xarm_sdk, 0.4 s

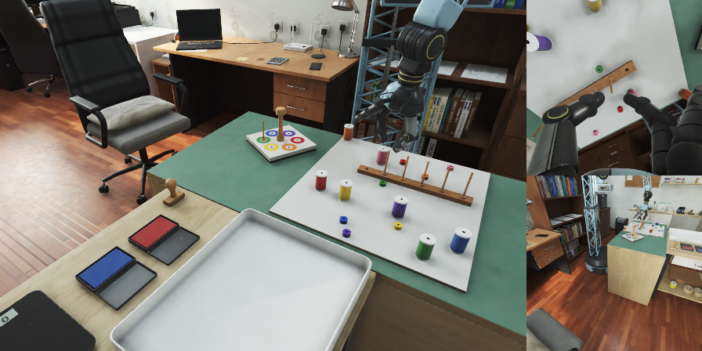R 614 -46 921, -7 -6 -100, -78 -62 9, 32, tips 0 -29 176, 30 125 157, 0 26 178, -30 125 157. Base. Camera 1555 -166 1390, -80 -23 -56, -26 96 -2
arm.set_servo_cartesian([614.5, -46.4, 921.3, 174.6, -0.2, -51.6])
arm.set_gripper_position(176)
arm.move_thumb(0.0, -28.7, 175.7)
arm.move_index(30.3, 124.9, 156.8)
arm.move_middle(0.0, 26.2, 178.0)
arm.move_ring(-30.3, 124.7, 156.9)
base.move(0.0, 0.0, 0.0)

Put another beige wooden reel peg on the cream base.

arm.set_servo_cartesian([614.0, -46.2, 916.6, 174.8, -0.1, -51.6])
arm.move_thumb(0.0, -29.1, 175.6)
arm.move_index(30.3, 124.9, 156.9)
arm.move_middle(0.0, 26.0, 177.9)
arm.move_ring(-30.3, 124.6, 157.5)
